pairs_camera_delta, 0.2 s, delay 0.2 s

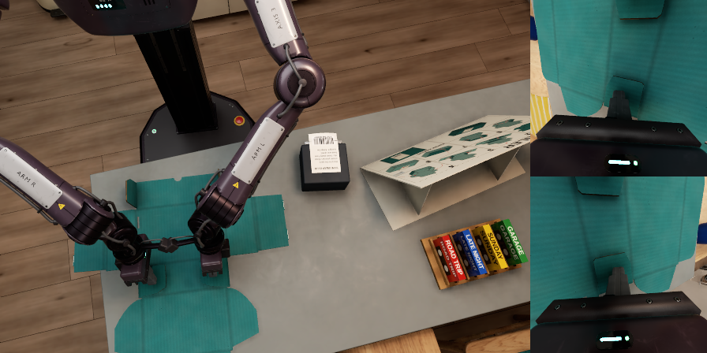R -286 259 1024, 15 67 72, 8 72 -69, 0. L -132 240 1030, -4 70 71, -17 -71 69, 0. Base. Camera 1075, 0 -32 -95

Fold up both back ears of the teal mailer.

R: position x=-30 y=-16 z=-52 rotation rx=+0.3 ry=-2.6 rz=+0.8 grip=+15 | L: position x=+26 y=-17 z=-43 rotation rx=+0.3 ry=+2.0 rz=-0.6 grip=+1 | base forward=+0 left=+0 turn_left=+0.0
